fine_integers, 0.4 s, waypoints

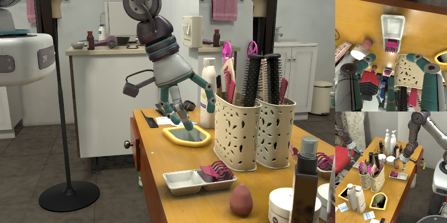R 416 -85 145, 37 -9 -92, 37 93 6, 68, tips 0 -41 123, 35 20 123, -35 20 123. Camera 263 -688 326, 17 95 -26, 98 -18 -1
41620,-8469,14508,5319,26953,-234,6811,0,-4053,12334,3529,2037,12293,-3550,2049,12310

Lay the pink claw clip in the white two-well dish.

40680,-8267,15598,5373,27232,-212,6839,0,-4054,12329,3551,2073,12246,-3631,2077,12297
